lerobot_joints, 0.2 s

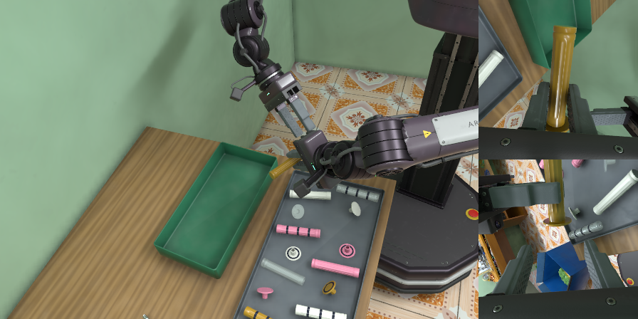R joints -18 73 8 117 -55 19 131, 416 -232 191, 25 73 -64, -20 -61 -77, 54. L joints 68 -1 -77 56 -60 17 122, 482 -215 163, -24 -72 -65, -21 -61 76, 18. Torso joints 789. Camera 976 90 863, -47 -45 -76, -55 82 -15
{"right_j1.pos": -18.3, "right_j2.pos": 72.9, "right_j3.pos": 8.3, "right_j4.pos": 117.2, "right_j5.pos": -55.1, "right_j6.pos": 19.2, "right_j7.pos": 131.4, "right_grip.pos": 49, "left_j1.pos": 67.9, "left_j2.pos": -0.6, "left_j3.pos": -77.2, "left_j4.pos": 55.7, "left_j5.pos": -60.5, "left_j6.pos": 16.7, "left_j7.pos": 122.1, "left_grip.pos": 17, "t1.pos": 789.0}

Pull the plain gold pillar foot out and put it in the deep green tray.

{"right_j1.pos": -9.1, "right_j2.pos": 73.0, "right_j3.pos": -1.9, "right_j4.pos": 114.9, "right_j5.pos": -53.6, "right_j6.pos": 18.2, "right_j7.pos": 131.8, "right_grip.pos": 49, "left_j1.pos": 68.0, "left_j2.pos": -0.7, "left_j3.pos": -77.2, "left_j4.pos": 55.4, "left_j5.pos": -60.5, "left_j6.pos": 16.8, "left_j7.pos": 122.0, "left_grip.pos": 0, "t1.pos": 789.0}
